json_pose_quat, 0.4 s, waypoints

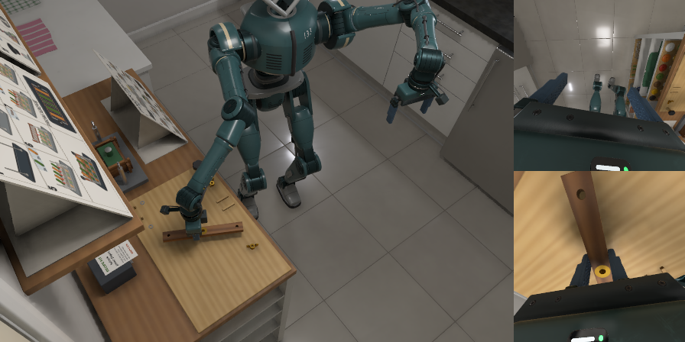R 522 -493 56, 0 0 -100, -98 21 0, 31. L 540 209 391, 0 0 -100, 0 -100 0, 110. Base. Camera 1265 -565 1403, -55 21 -81, 35 94 1
{"right": {"position": [0.522, -0.493, 0.056], "rotation": [0.001, 0.630, -0.777, 0.001], "gripper": 0.031}, "left": {"position": [0.540, 0.209, 0.391], "rotation": [0.000, -1.000, 0.000, 0.000], "gripper": 0.110}, "base": [0.000, 0.000, 0.000]}

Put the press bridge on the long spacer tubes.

{"right": {"position": [0.413, -0.546, 0.134], "rotation": [-0.002, 0.517, -0.856, -0.001], "gripper": 0.000}}
